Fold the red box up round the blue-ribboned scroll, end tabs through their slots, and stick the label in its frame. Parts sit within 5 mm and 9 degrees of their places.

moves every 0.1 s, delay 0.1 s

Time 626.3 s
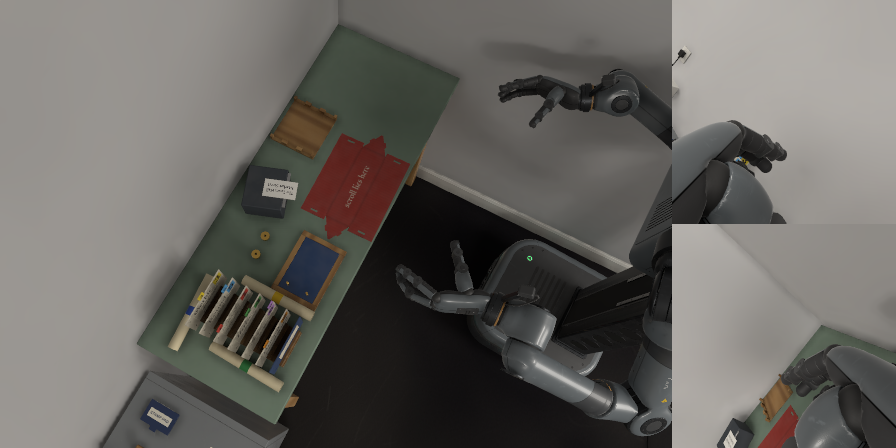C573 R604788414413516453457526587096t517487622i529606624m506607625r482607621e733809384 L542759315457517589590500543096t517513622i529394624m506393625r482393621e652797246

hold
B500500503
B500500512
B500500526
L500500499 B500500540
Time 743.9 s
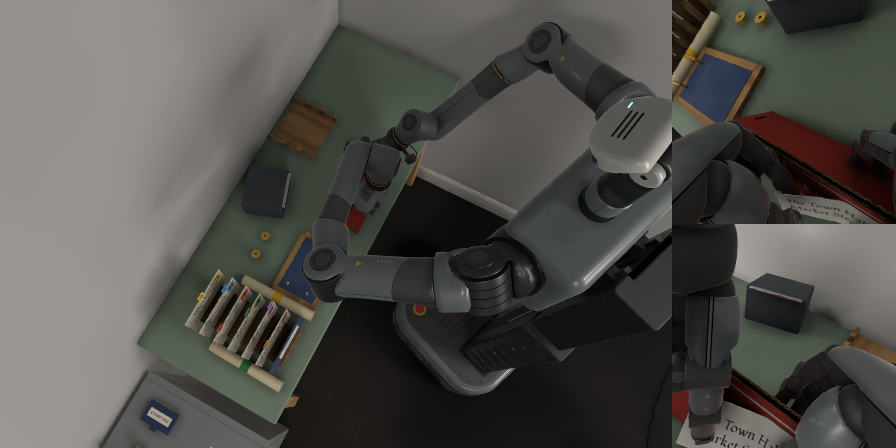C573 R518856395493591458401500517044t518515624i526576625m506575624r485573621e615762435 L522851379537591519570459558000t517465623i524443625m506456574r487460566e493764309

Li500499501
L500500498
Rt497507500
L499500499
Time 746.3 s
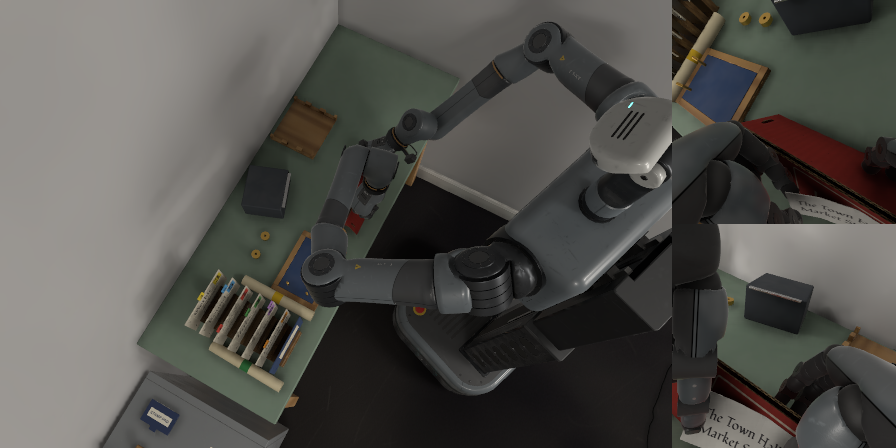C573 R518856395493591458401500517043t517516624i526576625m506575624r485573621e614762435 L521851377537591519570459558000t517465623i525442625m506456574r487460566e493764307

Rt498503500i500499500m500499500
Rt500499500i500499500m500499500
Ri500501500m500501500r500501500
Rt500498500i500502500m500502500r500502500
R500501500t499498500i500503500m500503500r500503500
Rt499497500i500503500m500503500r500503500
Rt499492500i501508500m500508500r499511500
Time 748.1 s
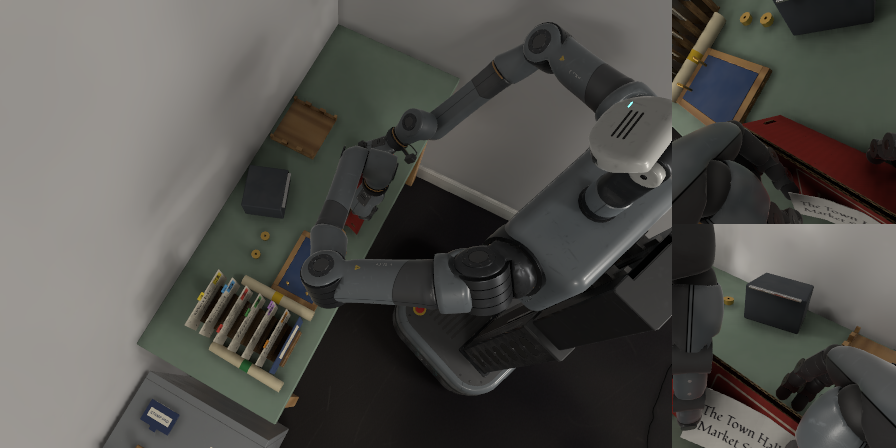C573 R518857395493591458401500517061t517508624i527586625m506585625r484585621e615762435 L520851375537591519570459558000t517465623i525442625m506456574r487460566e492762304

Rt499500500i500501500m500499500 L499476485
Rt500499500i500499500 L500463485t500504500i500496500
L492463485t500510500i501491500
R500500499 L481469484t500514500i501486500
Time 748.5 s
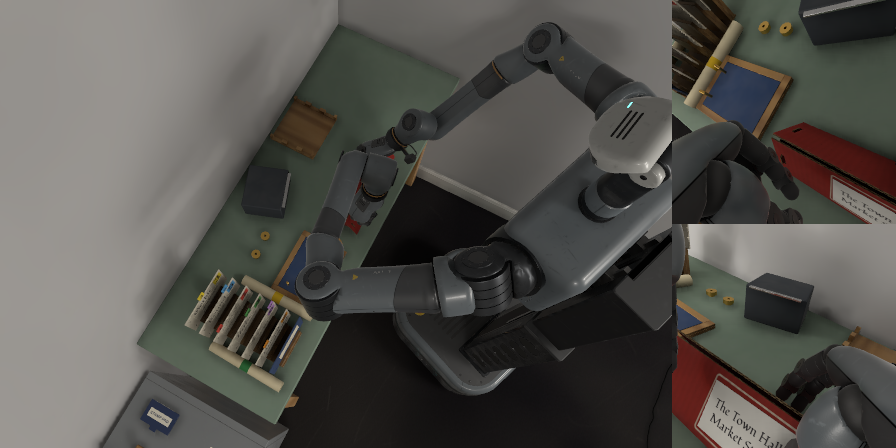C573 R518857395493591458401500517057t517510624i527584625m506584625r484584621e615762435 L519840368537591519570459558003t516467623i525440625m506456574r487460566e490754295

R497499493500501500500t500499500 L475472484t500517500i501483500
R495498487 L474473484t500518500i501483500
R494499484500501500500 L474472484t500517500i501483500
R495500485 L477474485t500512500
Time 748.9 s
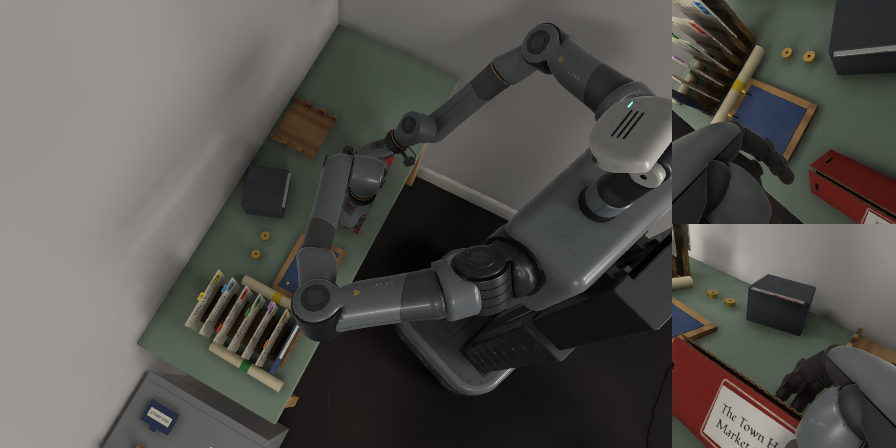C573 R516856392493591458402500518058t517510624i527584625m506584625r484584621e612762434 L508827361537591519570459558034t516488623i527419625m506456574r487460566e490743284

R497499491 L486484491
hold
hold
Rt500502500i500497500m500497500r500497500 L500500501
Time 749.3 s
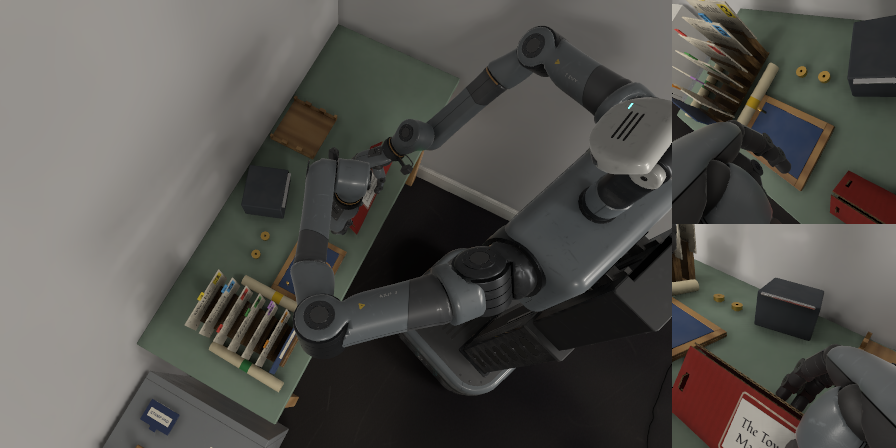C573 R515856388492591458402500518058t517510624i527584625m506584625r484584621e611762433 L503821358537591519570459558047t516497623i527411625m506456574r487460566e491739281

Rt500508500i499492500m500492500r501492500
R500500500t500511500i499488500m500488500r501488500
Rt500511500i499488500m500488500r501488500
Rt500499500i499494500m500494500r501491500
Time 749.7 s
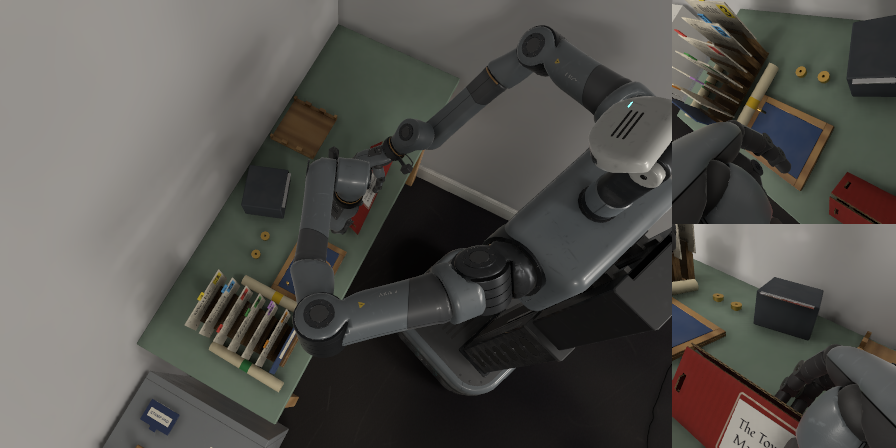C573 R515856388492591458402500518043t517516624i526575625m506576625r485575621e611762433 L503821358537591519570459558047t516497623i527411625m506456574r487460566e491739281

Rt500507499i500498499m500500499r500499500
Rt501518496i500496498m500500498r500499500
Rt501525495i500493498m500498498
Rt501521496i499491499m500495499r500497499
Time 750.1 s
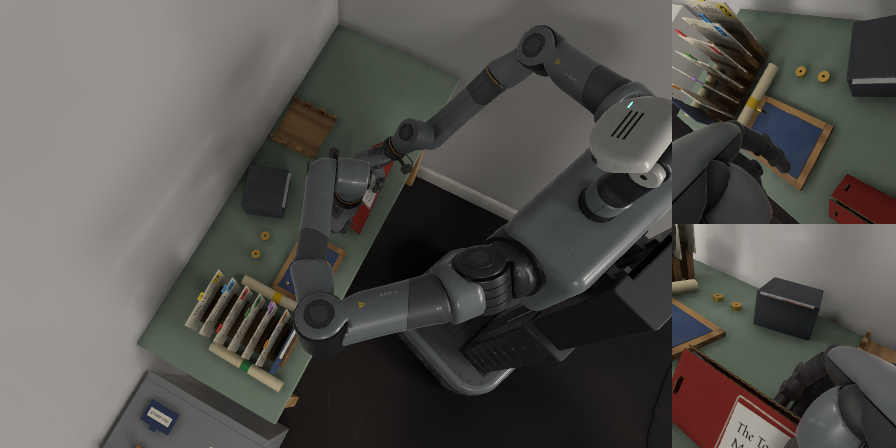C573 R515856388492591458402500518042t517516624i526574624m506575625r485572621e611762433 L503821358537591519570459558047t516497623i527411625m506456574r487460566e491739281

Rt501521496i499487498m500492499r500496499
hold
Rm500492498
hold
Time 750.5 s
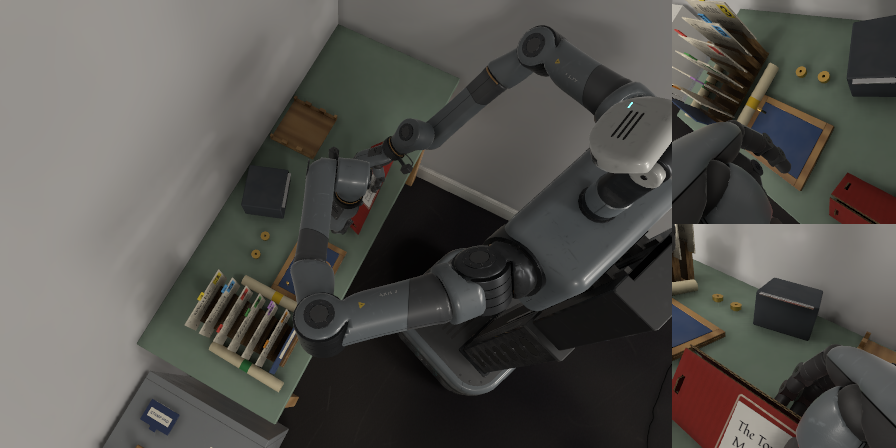C573 R515856388492591458402500519040t517518624i526574625m506574625r485572621e611762433 L503821358537591519570459558047t516497623i527411625m506456574r487460566e491739281

hold
Rt500516497i499491498m500494499r500497499
Rt500506500i500497500m500498500r500499500
Rt500499500i500501500m500501500r500501500
Rt500499500i500501500m500502500r500502500
Rt500499500i500502500m500502500r500502500
Rt500498500i500502500m500503500r500503500
Rt500495500i501506500m500505500r499507500
Rt499492500i501509500m500507500r499510500
R500500500t499494500i501507500
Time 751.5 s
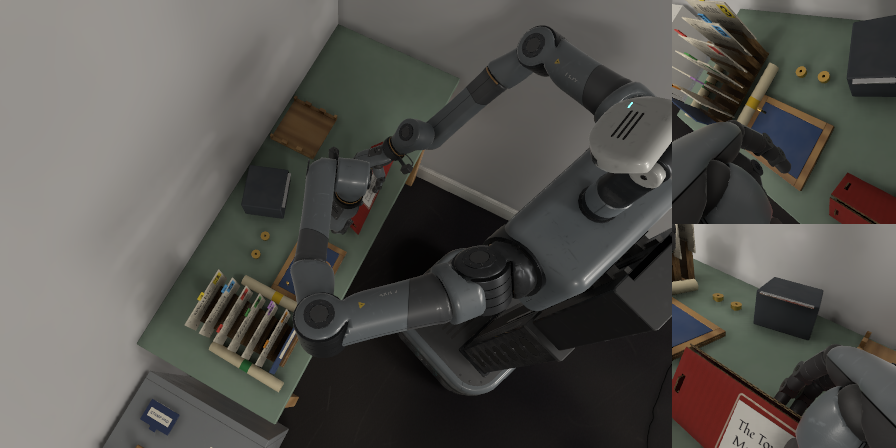C573 R515856388492591458402500518050t518513624i527579625m506580625r485579621e611762433 L503821358537591519570459558047t516497623i527411625m506456574r487460566e491739281

Rt499498500i500503500r500504500
R500499499
R497499494t500501500e492498497
R494499488
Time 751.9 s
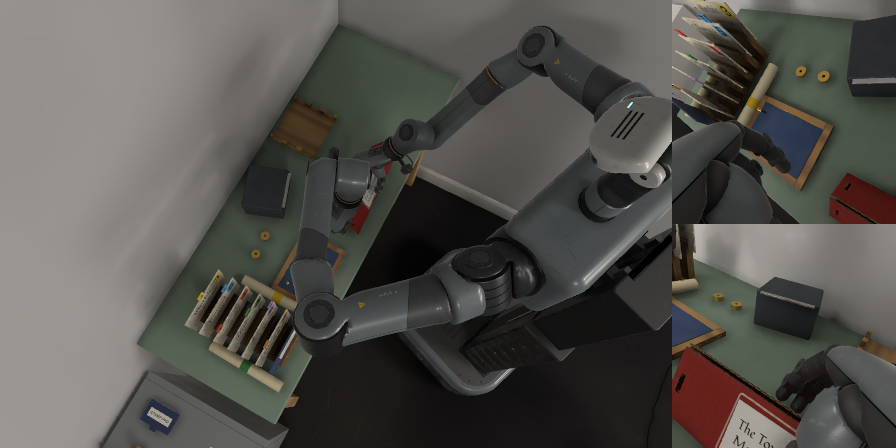C573 R515856388492591458402500518058t517509624i527584625m506584625r484584621e610762433 L503821358537591519570459558047t516497623i527411625m506456574r487460566e491739281

R492500484
R492500484
R495500491
R499500498
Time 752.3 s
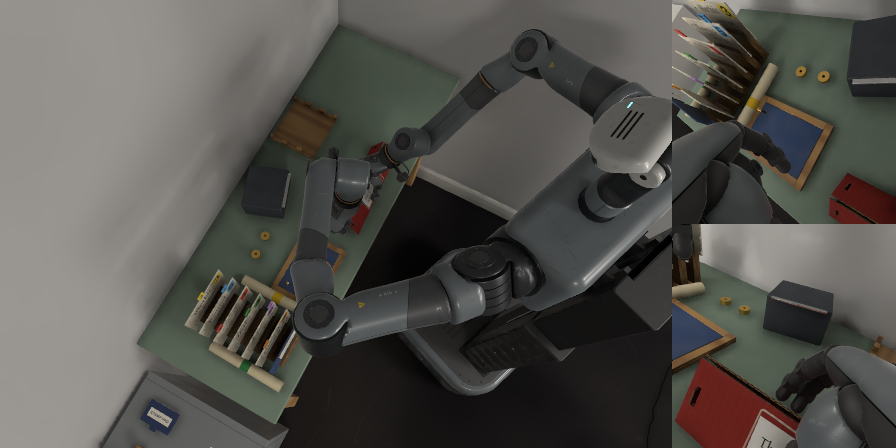C573 R512856382492591458402500518058t517510624i527584625m506584625r484584621e605762430 L503821358537591519570459558047t516497623i527411625m506456574r487460566e491739281

hold
Rt500502500i500498500m500497500r500497500
Rt500508500i499492500m500491500r501492500
Rt500511500i499489500m500488500r501488500
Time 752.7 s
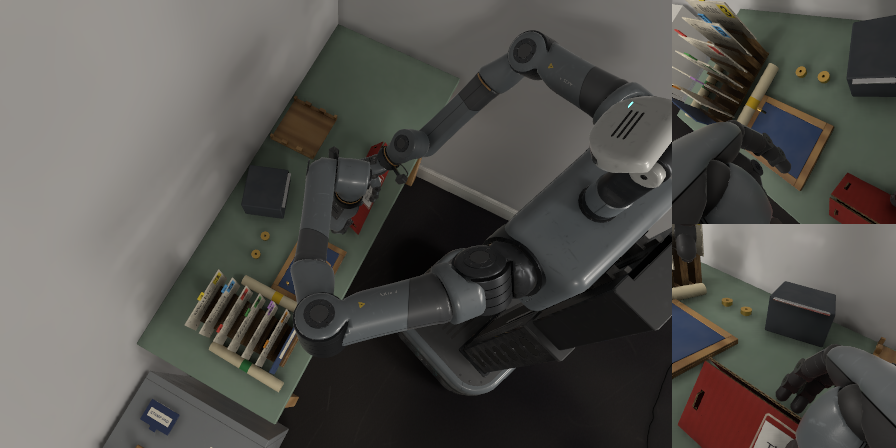C573 R512856382492591458402500518056t517511624i527583625m506582625r484583621e606762430 L503821358537591519570459558047t516497623i527411625m506456574r487460566e491739281

Rt500511500i499488500m500487500r501488500
Rt500498500i499488500m500500499r501488500
Rt501506499i500497499m500499499r500498499
Ri500500499m500499499r500500499
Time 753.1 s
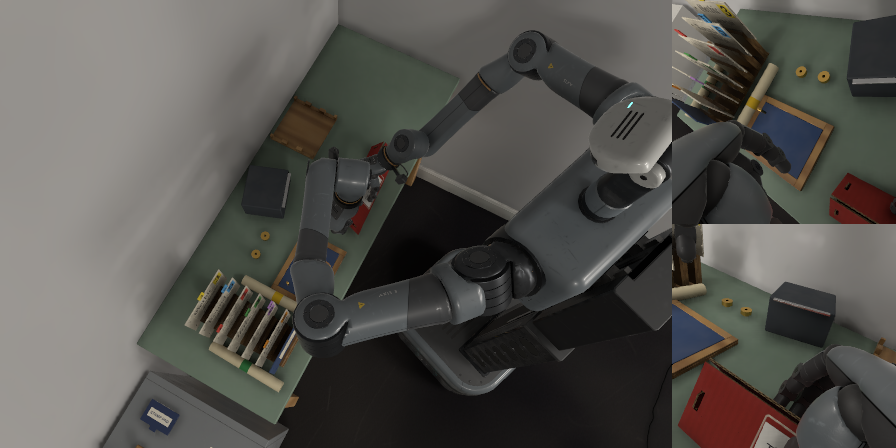C573 R512856382492591458402500518043t517514624i526573626m506574625r485571622e605762430 L503821358537591519570459558047t516497623i527411625m506456574r487460566e491739281

Rt500512499i500499499m500497500r500498499
Rr500500499
Rt500509499r500501500
Rm500497499r500501500
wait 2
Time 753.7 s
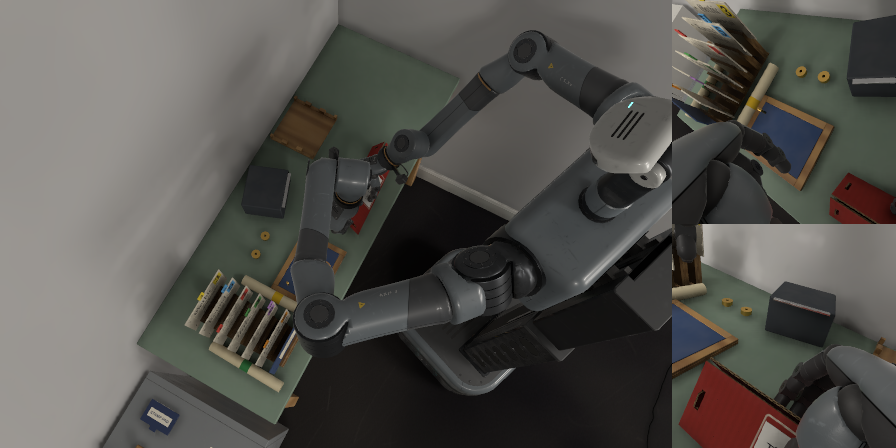C573 R512856382492591458402500518044t517514624i526575625m506575625r485572621e606762430 L503821358537591519570459558047t516497623i527411625m506456574r487460566e491739281

hold
Rt500504500i500499500m500499500
Rt501500500i500499500m500500501
Rt500499500i500501500m500501500r500501500
Rt500499500i500502500m500502500r500502500
Rt500498500i500503500m500503500r500503500
Rt500497500i500503500m500503500r500504500
Rt500492500i501509500m500509500r499511500
Rt500489500i501512500m500513500r499514500
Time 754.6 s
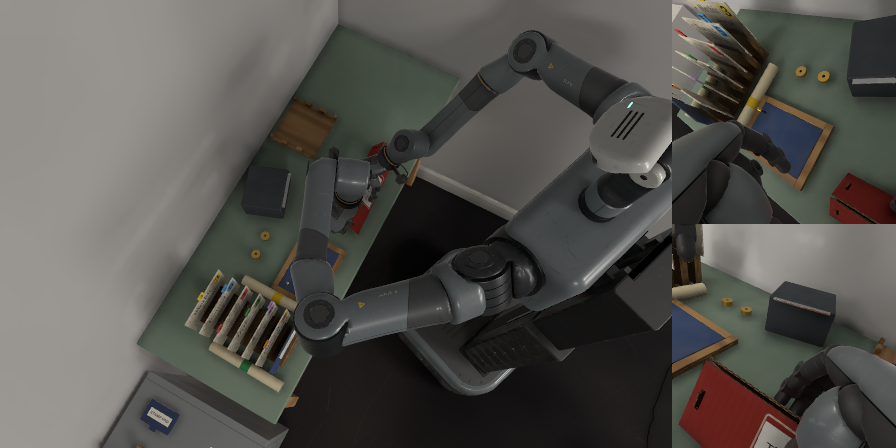C573 R512856382492591458402500518053t517510624i527580625m506580625r485579621e606762430 L503821358537591519570459558047t516497623i527411625m506456574r487460566e491739281

Rt500493500r499512500
hold
Rr500502500
hold
R501490502
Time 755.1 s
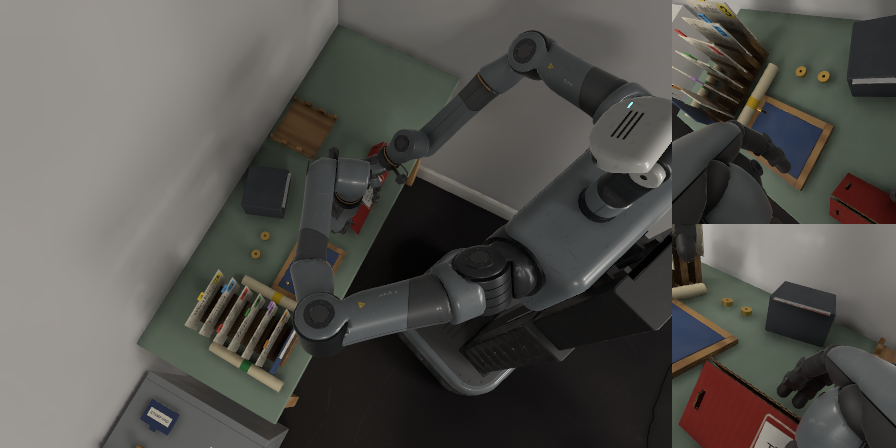C573 R512856382492591458402500518070t517503624i527589625m506590625r484590621e606762430 L503821358537591519570459558047t516497623i527411625m506456574r487460566e491739281

R504471507
R507460514t500493500i501507500m500507500r499507500
R511461520t500490500i501510500m500510500r499510500
R515467527
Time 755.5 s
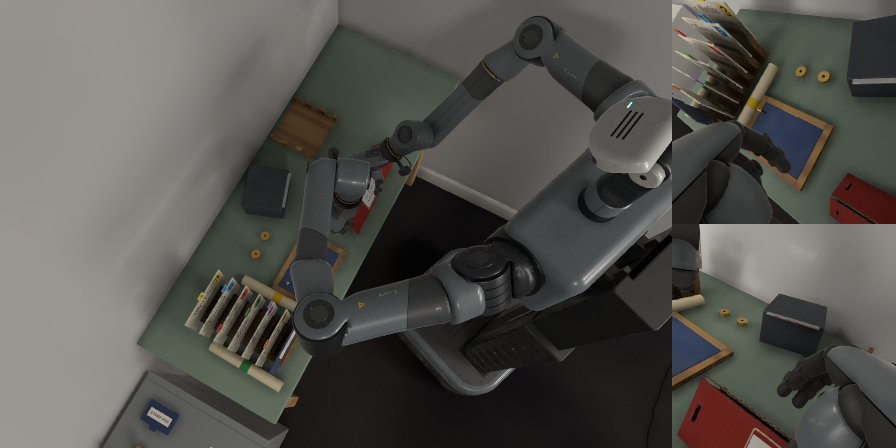C573 R514844386492591459402500518078t517499624i528594625m506594625r483594621e609748436 L503822358537591519570459558047t516497623i527411625m506456574r487460566e491739281

R517473532500500500500m500504499
R518477535i500501500
R520480536
R515485528
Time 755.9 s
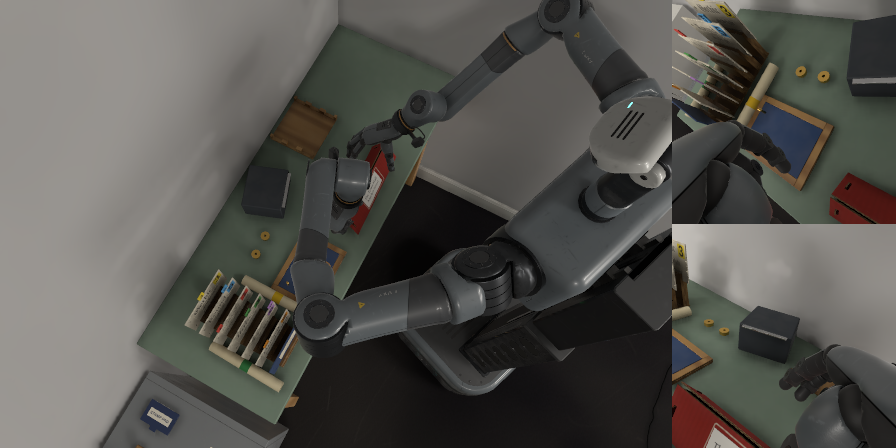C573 R522832401492591459402500519090t517493624i528600625m506600624r483600621e620737442 L503821358537591519570459558047t516497623i527411625m506456574r487460566e491739281

R507493513
hold
hold
hold
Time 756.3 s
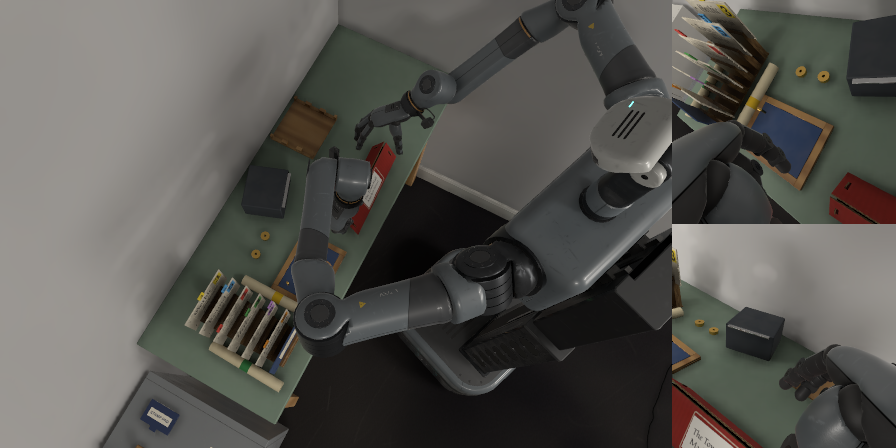C573 R525829406492591459402500519090t517493624i528600625m506600624r483600621e623736443 L503821358537591519570459558047t516497623i527411625m506456574r487460566e491739281

hold
hold
hold
hold
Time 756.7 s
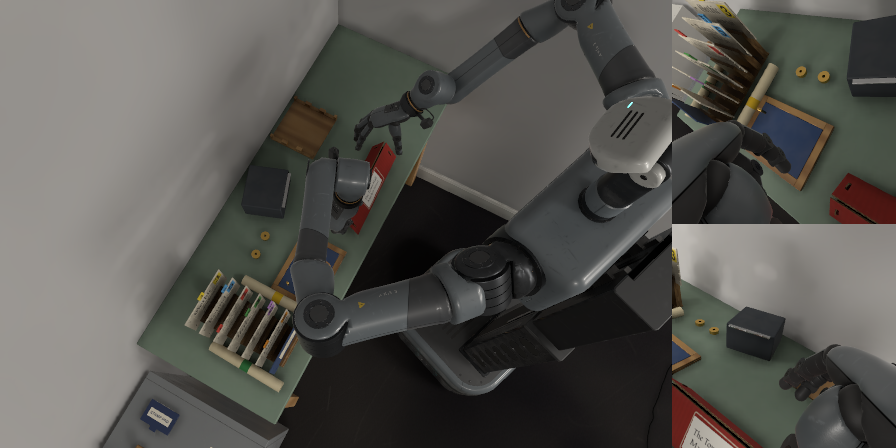C573 R525829406492591459402500519090t517493624i528600625m506600624r483600621e623736443 L503821358537591519570459558047t516497623i527411625m506456574r487460566e491739281

hold
hold
hold
hold
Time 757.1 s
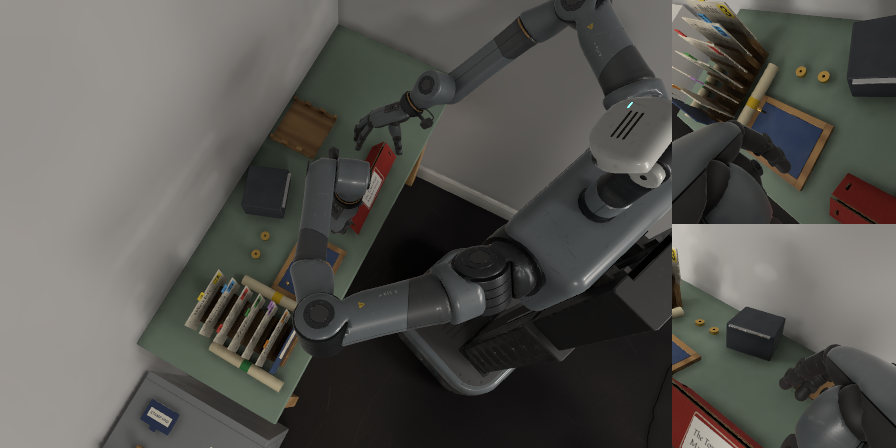C573 R524829406492591459402500518090t517493624i528600625m506600624r483600621e623736443 L503821358537591519570459558047t516497623i527411625m506456574r487460566e491739281

hold
hold
hold
hold
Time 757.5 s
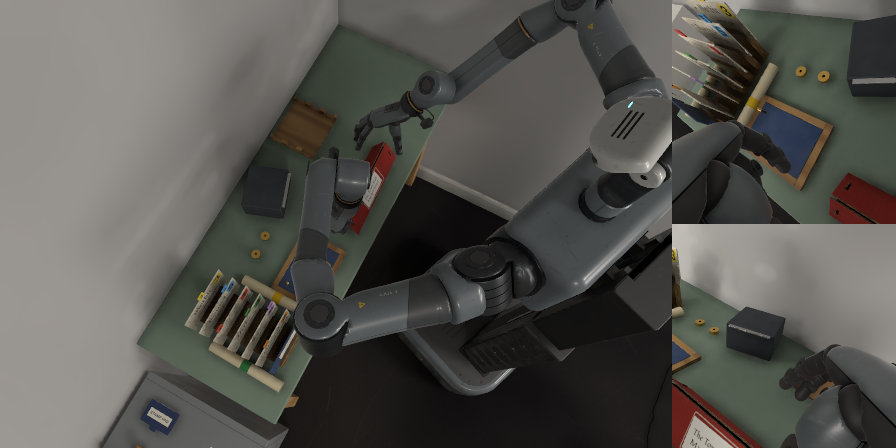C573 R524829406492591459402500518090t517493624i528600625m506600624r483600621e623736443 L503821358537591519570459558047t516497623i527411625m506456574r487460566e491739281

done
